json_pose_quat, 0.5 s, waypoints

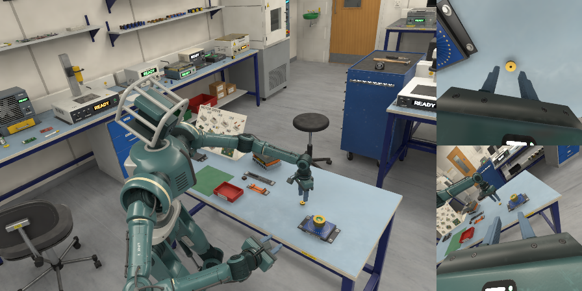R 495 -197 1013, 48 82 -31, 76 -56 -32, 36. L 609 279 837, -1 0 -100, -44 90 1, 41. Base. Camera 562 -984 1883, -24 84 -50, 97 21 -12
{"right": {"position": [0.495, -0.197, 1.013], "rotation": [0.376, -0.761, -0.277, -0.449], "gripper": 0.036}, "left": {"position": [0.609, 0.279, 0.837], "rotation": [0.004, 0.223, -0.975, -0.003], "gripper": 0.041}, "base": [0.000, 0.000, 0.000]}

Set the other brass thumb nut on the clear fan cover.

{"right": {"rotation": [0.377, -0.761, -0.278, -0.449]}, "left": {"position": [0.608, 0.284, 0.794]}}
